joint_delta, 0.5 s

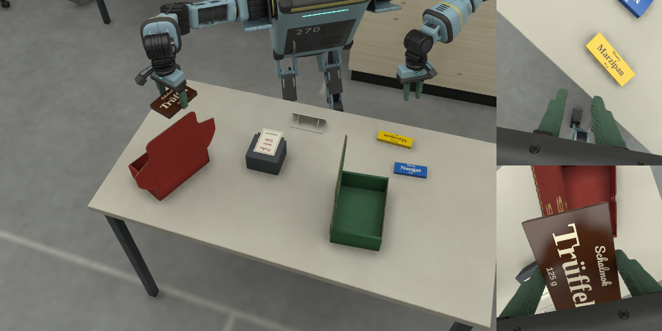R joints 152 62 -105 61 -83 112 45, 500 -570 340, 0 2 -100, -73 -68 -1, 84. L joints 146 51 -121 121 -89 70 68, 473 244 152, 20 1 -98, 3 -100 0, 32. Torso joints 402. Base. Camera 1684 -419 1445, -62 3 -78, 14 99 -7

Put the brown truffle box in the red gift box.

R442505466365479425385498 L499500499500499499500500 B500500500
